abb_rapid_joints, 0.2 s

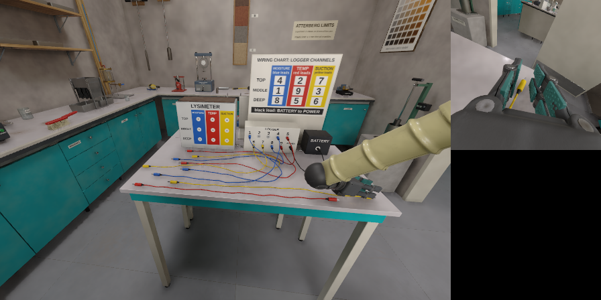R joints 142 29 17 121 70 94 147, 678 -462 899, 21 -92 -33, -97 -23 1, 26. Torso joints 441. Base. Camera 141 9 1318, 88 9 -47, 10 -99 0
MoveAbsJ [142.1,28.7,16.8,120.6,70.4,94.3,146.7], vmax, fine, tool0;
g_MoveTo 26.1;
Set_torso [441.0];
Set_base [0.0,0.0,0.0];

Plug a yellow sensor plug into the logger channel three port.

MoveAbsJ [140.5,28.6,16.7,120.6,69.8,94.1,148.2], vmax, fine, tool0;
g_MoveTo 26.3;
Set_base [0.2,0.0,0.0];
